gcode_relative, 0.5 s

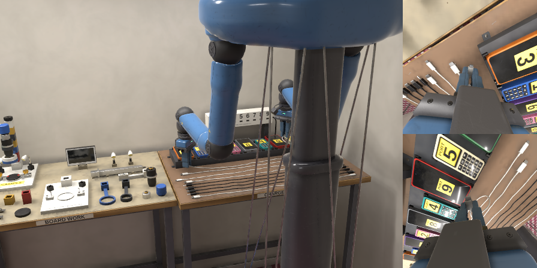R 487 -197 928, -1 -1 -100, -79 -61 1, 15. L 452 285 856, 0 0 -100, 77 -63 0, 11. Base. Camera -1217 629 1608, 91 -23 -34, -25 -97 -3

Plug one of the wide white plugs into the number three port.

T1 G91 G1 X26.8 Y97.3 Z18.3 A0.0 B-0.1 C19.7 S0.4
T2 G91 G1 X1.0 Y-0.9 Z4.9 A0.0 B0.0 C-19.1 S0.2
